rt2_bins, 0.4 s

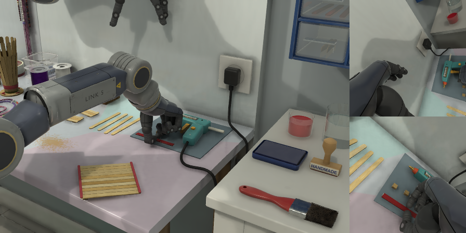R 398 50 719, 0 0 -100, 71 71 0, 0, tips 17 36 107, 18 56 108, 6 44 74, -10 40 66, -22 39 59. L 383 192 969, 0 0 -100, -100 0 0, 96, tips 15 12 123, 21 -106 124, 4 -106 125, -13 -107 122, -28 -104 102. Camera 239 -812 1199, 20 88 -43, 97 -22 1

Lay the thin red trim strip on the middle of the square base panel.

0 128 128 131 128 128 128 254 128 130 127 128 126 127 128 128 125 128 128 124 129 128 126 128 128 128 128 128 128 0 128 128 128 128 128 128 128 128 128 128 128 128 128 128 128
